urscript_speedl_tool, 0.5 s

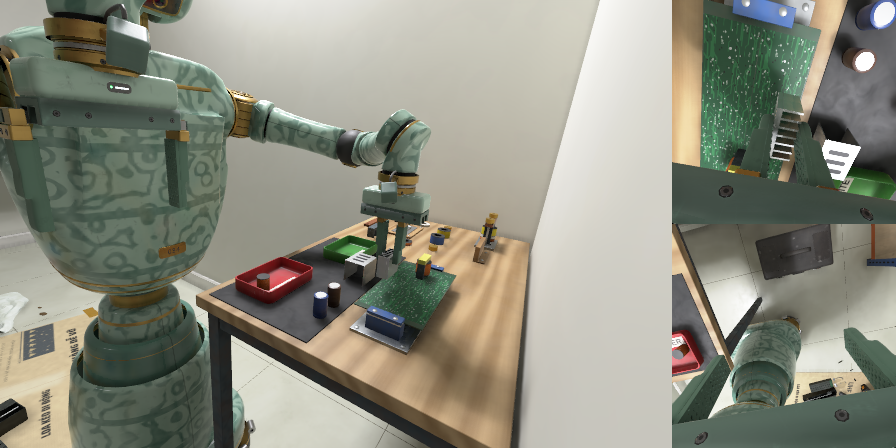R -207 88 304, 0 100 0, -52 0 -85, 110. L 115 218 546, 2 100 0, -85 1 53, 21. Base. Camera 316, 2 29 96, 100 -8 0

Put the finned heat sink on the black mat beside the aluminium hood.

speedl(in_tool([0.000, 0.000, 0.000, 0.00, 0.00, 0.00]), a=5) # right
rq_move(0) # right
speedl(in_tool([0.030, 0.120, 0.085, 0.00, 0.00, 0.00]), a=5) # left
rq_move(231) # left
set_base([0.000, 0.000, 0.000])
